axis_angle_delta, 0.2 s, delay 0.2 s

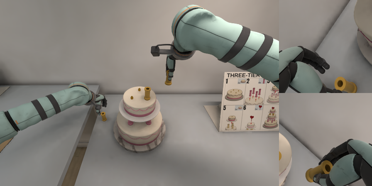R 611 -107 327, 0 0 -100, 100 -7 0, 13, tips 13 27 105, 17 54 105, 4 51 106. L 680 198 84, 0 0 -100, -97 25 0, 44, tips 13 -11 105, 17 -67 106, 4 -68 105. Base. Head 0 25. Camera 212 1 566, 78 0 -63, 0 -100 0

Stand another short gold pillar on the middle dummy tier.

right position: -0.2 9.4 1.8; rotation: 0.07 -0.05 1.00 3.1; gripper: 0.1; thumb: 0.1 1.5 -0.5; index: 0.0 -0.9 -0.2; middle: 0.0 -0.5 -0.2
left position: 0.0 0.0 0.0; gripper: 4.4; thumb: 0.0 0.0 0.0; index: 0.0 0.0 0.0; middle: 0.0 0.0 0.0
base: 0.0 0.0 0.0
